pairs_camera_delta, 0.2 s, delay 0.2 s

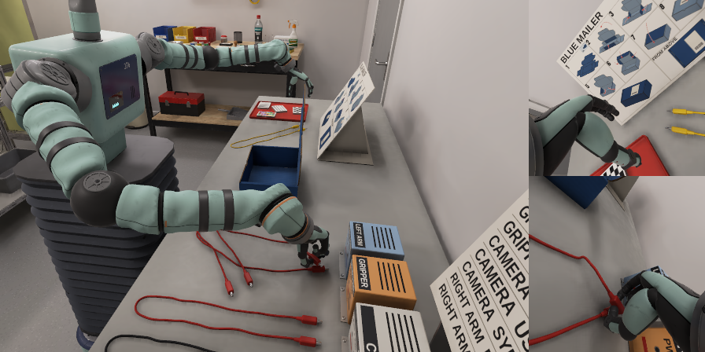R 110 188 702, 11 93 36, 79 -30 54, 2, tips 15 28 90, 15 48 91, 6 37 53. L 153 -351 1405, 0 86 50, -100 -3 6, 67, tips 12 0 104, 18 -79 105, 3 -79 105. Base. Camera 532, 1 -86 -50

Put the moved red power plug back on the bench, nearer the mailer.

R: position x=+0 y=-7 z=+37 rotation rx=-2.0 ry=-27.8 rz=-19.6 grip=-1 thumb thumb_x=+1 thumb_y=+5 thumb_z=-3 index index_x=+1 index_y=-6 index_z=-3 middle middle_x=+0 middle_y=+0 middle_z=+0 | L: position x=+0 y=+0 z=+0 grip=+1 thumb thumb_x=+0 thumb_y=-1 thumb_z=+0 index index_x=+0 index_y=+0 index_z=+0 | base forward=+0 left=+0 turn_left=+0.0
